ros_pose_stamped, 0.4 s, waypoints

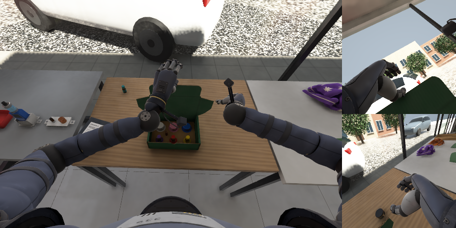R 577 -248 188, 65 27 -71, 38 -93 0, 52, tips 15 13 125, 21 80 125, 4 81 125, -12 81 122, -27 83 109. L 575 -25 328, 84 -34 -42, -39 16 -91, 44, tips 14 -22 123, 21 -81 125, 4 -81 125, -12 -82 121, -28 -83 110. Base. Head 0 54. Camera 121 0 706, 58 0 -81, 0 -100 0
right_pose: {position: {x: 0.5767, y: -0.2478, z: 0.1882}, orientation: {x: -0.907, y: -0.177, z: -0.375, w: 0.075}}
right_gripper: {position: 0.0521}
right_thumb: {thumb_x: 0.0153, thumb_y: 0.0134, thumb_z: 0.1245}
right_index: {index_x: 0.0209, index_y: 0.0804, index_z: 0.1254}
right_middle: {middle_x: 0.0042, middle_y: 0.0807, middle_z: 0.1250}
right_ring: {ring_x: -0.0122, ring_y: 0.0814, ring_z: 0.1217}
right_little: {little_x: -0.0275, little_y: 0.0830, little_z: 0.1092}
left_pose: {position: {x: 0.5750, y: -0.0246, z: 0.3285}, orientation: {x: -0.471, y: 0.698, z: -0.447, w: 0.302}}
left_gripper: {position: 0.0436}
left_thumb: {thumb_x: 0.0143, thumb_y: -0.0221, thumb_z: 0.1235}
left_index: {index_x: 0.0207, index_y: -0.0806, index_z: 0.1253}
left_middle: {middle_x: 0.0042, middle_y: -0.0808, middle_z: 0.1254}
left_ring: {ring_x: -0.0125, ring_y: -0.0817, ring_z: 0.1215}
left_little: {little_x: -0.0280, little_y: -0.0832, little_z: 0.1096}
base: {forward: 0.0000, left: 0.0000, turn_left: 0.000}
head: {pan: 0.001, tilt: 0.950}

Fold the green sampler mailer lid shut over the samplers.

right_pose: {position: {x: 0.5777, y: -0.2480, z: 0.1874}, orientation: {x: -0.907, y: -0.177, z: -0.374, w: 0.075}}
right_gripper: {position: 0.0524}
right_thumb: {thumb_x: 0.0154, thumb_y: 0.0132, thumb_z: 0.1245}
right_index: {index_x: 0.0207, index_y: 0.0809, index_z: 0.1254}
right_middle: {middle_x: 0.0042, middle_y: 0.0805, middle_z: 0.1250}
right_ring: {ring_x: -0.0122, ring_y: 0.0812, ring_z: 0.1217}
right_little: {little_x: -0.0273, little_y: 0.0826, little_z: 0.1089}
left_pose: {position: {x: 0.5593, y: -0.0239, z: 0.3127}, orientation: {x: -0.472, y: 0.699, z: -0.445, w: 0.301}}
left_gripper: {position: 0.0622}
left_thumb: {thumb_x: 0.0164, thumb_y: -0.0028, thumb_z: 0.1245}
left_index: {index_x: 0.0207, index_y: -0.0808, index_z: 0.1253}
left_middle: {middle_x: 0.0041, middle_y: -0.0804, middle_z: 0.1254}
left_ring: {ring_x: -0.0125, ring_y: -0.0815, ring_z: 0.1214}
left_little: {little_x: -0.0279, little_y: -0.0830, little_z: 0.1097}
base: {forward: 0.0001, left: 0.0000, turn_left: 0.000}
head: {pan: 0.000, tilt: 0.948}
